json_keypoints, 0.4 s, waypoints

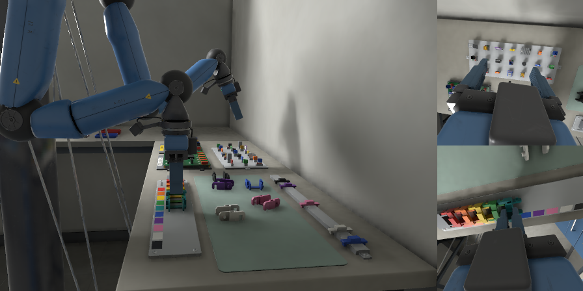R 304 -187 53, 0 0 -100, 10 -99 0, 12. L 492 391 182, 39 16 -91, 3 -99 -16, 94. Base. Camera 368 -916 278, 4 98 -17, 100 -4 2
{"right": {"points": [303.1, -186.7, 173.3, 301.9, -171.2, 53.2, 305.2, -202.9, 53.3]}, "left": {"points": [445.2, 371.1, 290.9, 493.5, 334.6, 172.7, 489.7, 447.0, 191.4]}, "base": [0.0, 0.0, 0.000]}

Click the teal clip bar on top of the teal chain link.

{"right": {"points": [303.7, -188.1, 168.5, 302.7, -178.1, 48.5, 304.7, -198.5, 48.5]}, "left": {"points": [445.8, 371.4, 291.0, 493.3, 334.4, 172.6, 489.7, 446.9, 190.9]}, "base": [0.6, 0.7, 0.000]}
